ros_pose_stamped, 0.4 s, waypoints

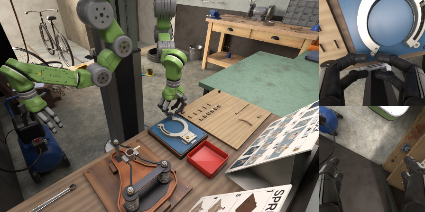R 69 -525 845, 0 0 -100, 87 50 0, 126, tips 18 -74 147, 18 74 147, -18 74 147, -18 -74 147. L 401 -60 855, 0 0 -100, -27 -96 0, 12, tips 19 14 131, 18 -14 131, -18 -14 131, -18 14 130. Base. Camera 838 -564 1365, -59 57 -58, 69 72 1
right_pose: {position: {x: 0.0691, y: -0.5252, z: 0.8446}, orientation: {x: -0.500, y: -0.866, z: -0.001, w: 0.002}}
right_gripper: {position: 0.1261}
right_thumb: {thumb_x: 0.0184, thumb_y: -0.0738, thumb_z: 0.1467}
right_index: {index_x: 0.0184, index_y: 0.0737, index_z: 0.1467}
right_middle: {middle_x: -0.0184, middle_y: 0.0737, middle_z: 0.1467}
right_ring: {ring_x: -0.0184, ring_y: -0.0737, ring_z: 0.1467}
left_pose: {position: {x: 0.4014, y: -0.0598, z: 0.8552}, orientation: {x: -0.991, y: 0.135, z: -0.001, w: 0.002}}
left_gripper: {position: 0.0121}
left_thumb: {thumb_x: 0.0186, thumb_y: 0.0143, thumb_z: 0.1308}
left_index: {index_x: 0.0184, index_y: -0.0139, index_z: 0.1307}
left_middle: {middle_x: -0.0184, middle_y: -0.0139, middle_z: 0.1305}
left_ring: {ring_x: -0.0184, ring_y: 0.0141, ring_z: 0.1304}
base: {forward: 0.0000, left: 0.0000, turn_left: 0.000}

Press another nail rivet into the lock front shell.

right_pose: {position: {x: 0.0692, y: -0.5251, z: 0.8446}, orientation: {x: -0.500, y: -0.866, z: 0.000, w: 0.002}}
left_pose: {position: {x: 0.4741, y: 0.0605, z: 0.8528}, orientation: {x: -0.995, y: -0.099, z: 0.001, w: 0.001}}
left_gripper: {position: 0.0123}
left_thumb: {thumb_x: 0.0186, thumb_y: 0.0137, thumb_z: 0.1316}
left_index: {index_x: 0.0184, index_y: -0.0145, index_z: 0.1314}
left_middle: {middle_x: -0.0184, middle_y: -0.0143, middle_z: 0.1304}
left_ring: {ring_x: -0.0184, ring_y: 0.0135, ring_z: 0.1303}
base: {forward: 0.0000, left: 0.0001, turn_left: 0.000}
